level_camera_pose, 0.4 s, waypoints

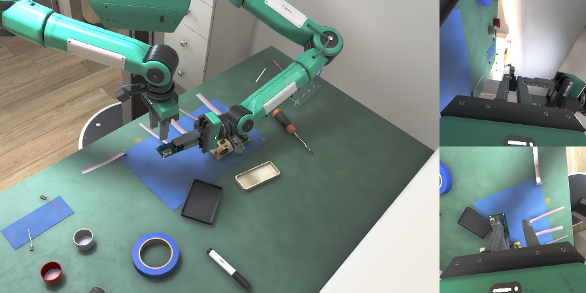R -50 778 732, 1 100 -1, -58 2 82, 39. L 4 818 722, -82 0 -57, 0 -100 1, 16. Camera 947, 11 74 66, 99 -14 0
R487695433501600499442502582039 L501705431418500443500400501016

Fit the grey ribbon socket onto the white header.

R469704441500600500441500581034 L501705431418500443499400501000
